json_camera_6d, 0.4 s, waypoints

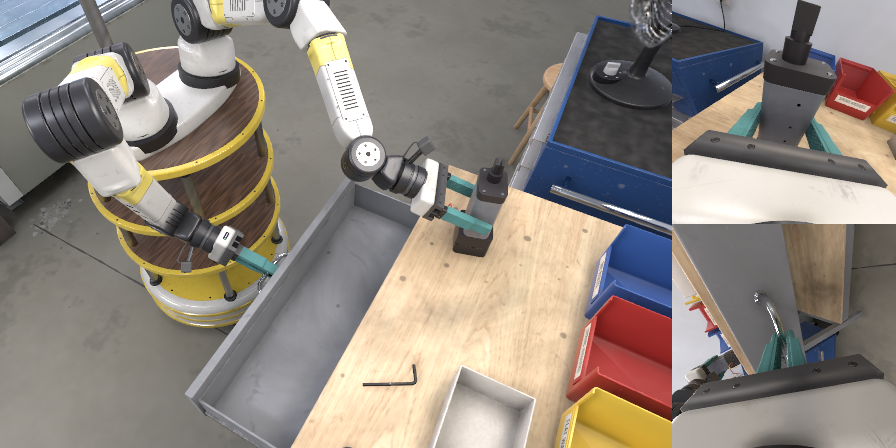R -148 109 1033, 85 48 19, -40 37 84, 11. L 289 -23 876, 92 38 14, -22 77 -60, 68. Camera 1676, 0 -62 -79
{"right": {"position": [-0.148, 0.109, 1.033], "rotation": [-0.334, 0.796, -0.504, -0.397, 0.366, 0.842], "gripper": 0.011}, "left": {"position": [0.289, -0.023, 0.876], "rotation": [0.333, -0.518, -0.788, -0.225, 0.768, -0.600], "gripper": 0.068}}

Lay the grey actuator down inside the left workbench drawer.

{"right": {"position": [-0.149, 0.108, 1.033], "rotation": [-0.331, 0.794, -0.511, -0.402, 0.371, 0.837], "gripper": 0.000}, "left": {"position": [0.290, -0.030, 0.868], "rotation": [0.334, -0.518, -0.787, -0.218, 0.770, -0.599], "gripper": 0.058}}
